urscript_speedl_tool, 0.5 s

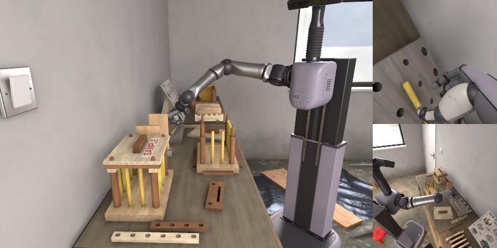R -90 397 1314, 2 97 26, -100 0 9, 23, tips 12 15 104, 12 64 105, 5 37 63, -8 34 55. Base. Camera 483, -1 28 96, 100 2 0

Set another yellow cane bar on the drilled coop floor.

speedl(in_tool([0.017, 0.000, -0.009, 0.04, -0.60, 0.08]), a=5)
rq_move(215)
set_thumb([0.000, 0.002, 0.000])
set_index([0.001, -0.009, 0.000])
set_middle([0.001, -0.002, -0.002])
set_ring([0.000, 0.002, 0.000])
set_base([0.000, 0.000, 0.000])
